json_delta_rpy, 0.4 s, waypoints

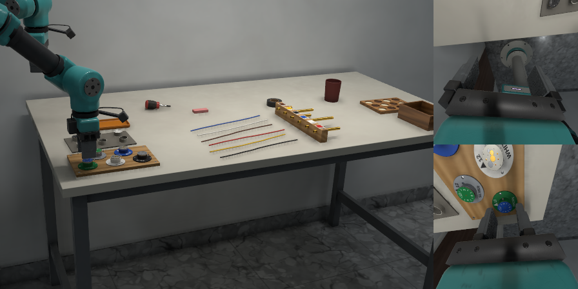R 699 -47 58, -1 -1 -100, 28 -96 0, 38. L 538 282 215, 0 0 -100, 0 -100 0, 94. Camera 833 -1523 674, 14 92 -38, 99 -13 4

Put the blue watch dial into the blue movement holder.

{"right": {"position": {"x": 0.1, "y": 0.1, "z": -4.8}, "rotation": {"roll": 0.0, "pitch": 0.0, "yaw": 0.1}}}
